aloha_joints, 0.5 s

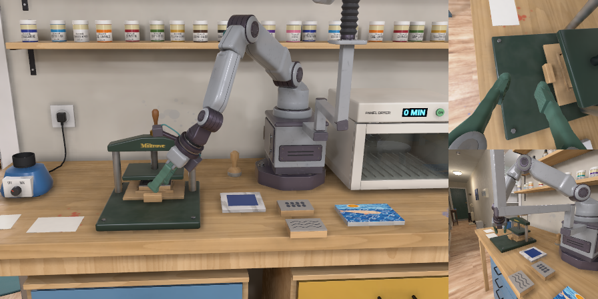R joints -53 59 92 113 -42 -47, 399 313 116, 58 -26 -78, -39 -92 1, 41. Camera 302 1317 491, -6 -96 -28, -100 6 0
[-0.931, 1.027, 1.603, 1.971, -0.730, -0.818, 0.41]

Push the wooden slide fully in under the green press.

[-0.968, 0.981, 1.581, 2.070, -0.772, -0.905, 1.00]
